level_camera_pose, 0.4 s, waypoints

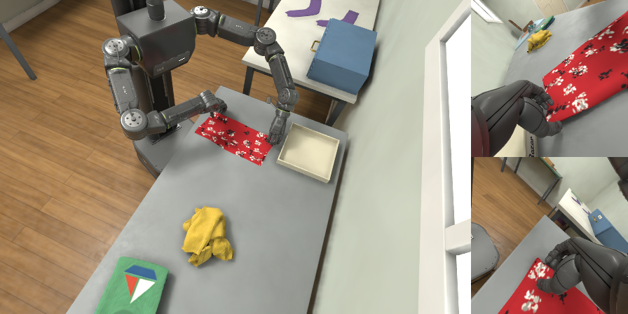R 1 972 864, 1 100 2, 46 -2 89, 32, tips 12 17 105, 17 62 105, 4 62 105, -10 62 102, -23 64 92. L 262 972 735, -1 100 -2, 33 3 94, 32, tips 13 -18 104, 18 -62 105, 3 -62 105, -10 -63 103, -23 -64 92. Base. Camera 1797, 8 84 54, 99 -10 0
R500743466501600502546498589032t500500500i500500500m500500500r500500500l500500500 L565743434499600498533503594032t500500500i500500500m500500500r500500500l500500500 B500500500

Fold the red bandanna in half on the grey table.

R500747466501600502546498589033m500499500 L565747434499600498533502594032
